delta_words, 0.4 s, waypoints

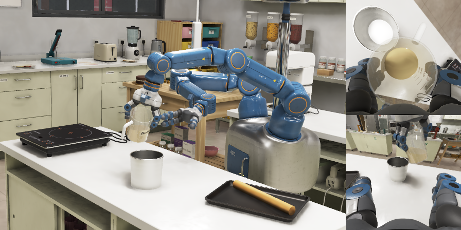R 41 459 1959, -58 23 -78, -80 0 60, 115, tips 0 -72 116, 15 70 118, -15 70 118. L -103 417 1827, -28 96 0, -95 -27 14, 77, tips 0 50 116, 16 -50 117, -15 -48 117. Camera 650, 1 21 98, 100 -4 0

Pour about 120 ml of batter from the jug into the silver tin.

R right 0t500500500i500500500m500500500 L right 6 down 7 near 4 tipaway 8 ccw 5 tipleft 1 close 14t500480497i499518498m502517498
